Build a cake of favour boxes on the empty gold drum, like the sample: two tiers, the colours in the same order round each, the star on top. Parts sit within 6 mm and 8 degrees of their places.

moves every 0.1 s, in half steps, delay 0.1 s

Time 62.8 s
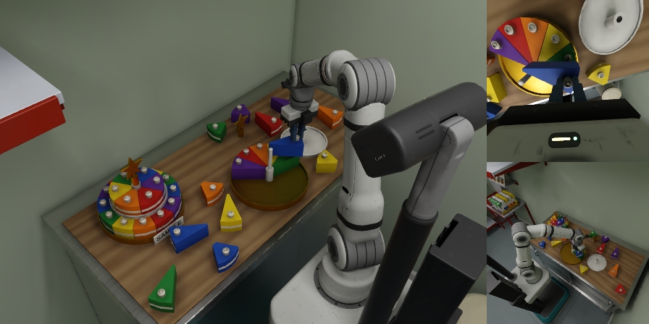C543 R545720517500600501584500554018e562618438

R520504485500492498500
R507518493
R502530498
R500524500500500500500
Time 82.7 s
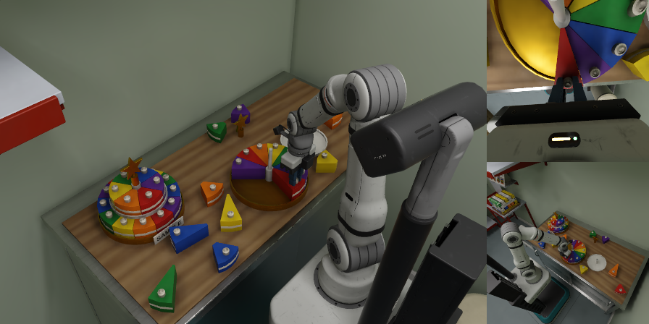C543 R541740488500600501569500572018e563615426

R500502500500500500508
hold
hold
hold
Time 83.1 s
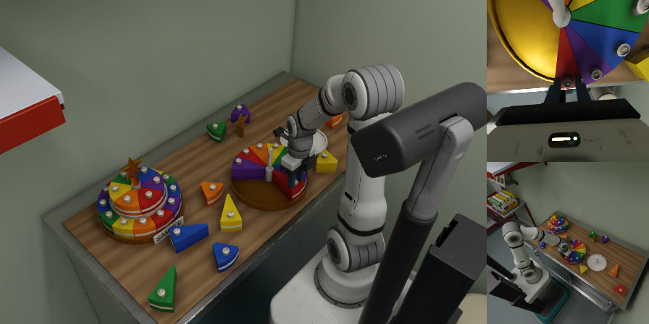C543 R541741488500600501569500572027e562615427

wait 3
R500492500
R502480502
R508466515
R514458530500498500509
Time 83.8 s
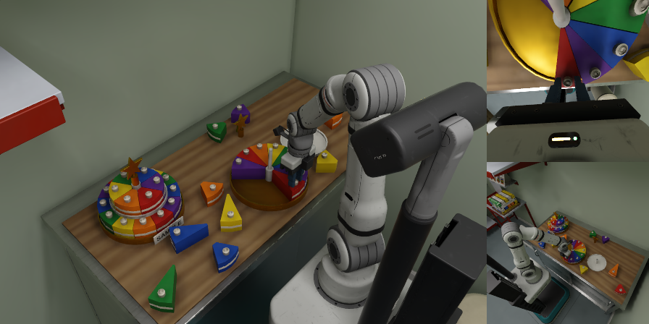C543 R541739488500600501569500572026e563615425

R526468557
R538482577500496500500
R546496594500496500500
R549500600500494498500
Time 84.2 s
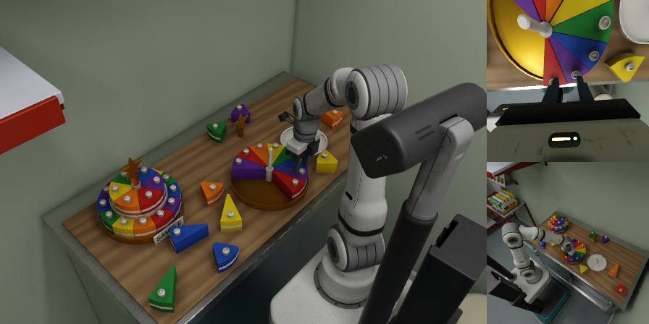C543 R546733498499600501568500574035e564616428

R551500602502494498500
R551500602502494500500
R551500602502494500500
R551502602
